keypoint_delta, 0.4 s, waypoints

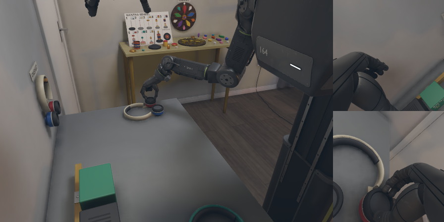R -81 536 1034, -1 100 -1, -100 -1 7, 31, tips 13 16 104, 20 60 104, 5 60 104, -8 34 53, -18 33 48. L -86 58 471, 0 100 0, 97 0 23, 81, tips 13 10 103, 18 -89 104, 3 -90 105, -11 -90 102, -24 -88 86. Base. Camera 587, 0 51 86, 100 0 0

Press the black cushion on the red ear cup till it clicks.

R500516501484500499516500497t500507499i500499500m500499500r500501498l500501498 L500500502500500500500500500 B500500500
